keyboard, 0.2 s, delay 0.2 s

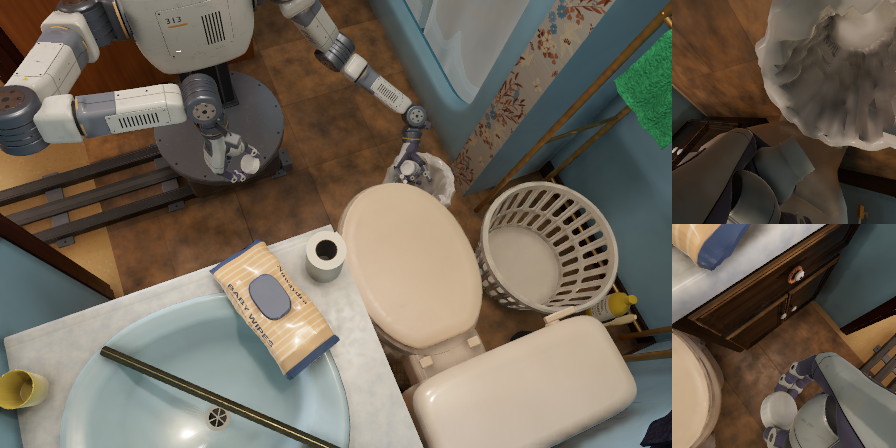R -126 1032 521, 61 76 23, -54 60 -59, 35, tips 16 21 124, 24 71 125, 6 70 125, -10 43 56, -22 42 51. L 376 1476 693, 45 17 -87, 65 -74 19, 16, tips 18 -6 125, 20 -43 118, 5 -30 95, -8 -25 92, -30 -63 113. Base. Camera 1826, 7 94 35, 100 -7 0

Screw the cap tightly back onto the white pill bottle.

R> x15 L> i10 e4 l18 x15 thumb 0 2 0 little 1 2 0 B 0 0 -0.1
